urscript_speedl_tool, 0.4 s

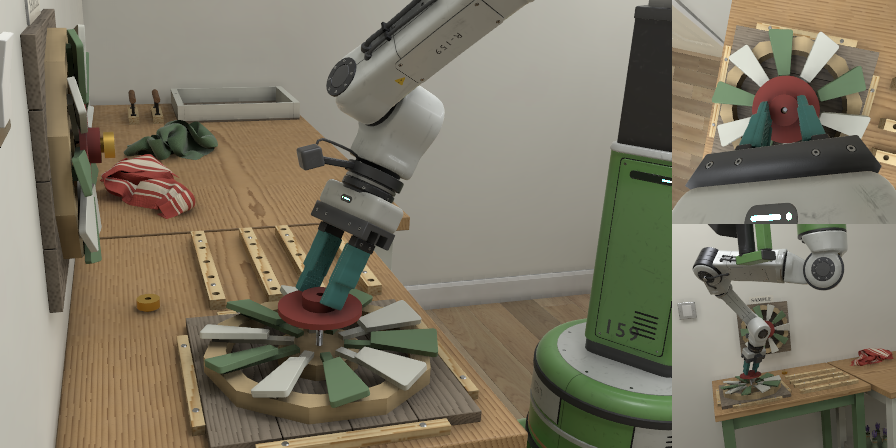R -7 379 839, -40 87 -30, -61 0 79, 38. Base. Camera 483, 1 33 94, 100 -2 0

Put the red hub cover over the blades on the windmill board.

speedl(in_tool([-0.013, 0.001, 0.023, 0.00, 0.00, 0.00]), a=5)
rq_move(227)
set_base([0.000, 0.000, 0.000])
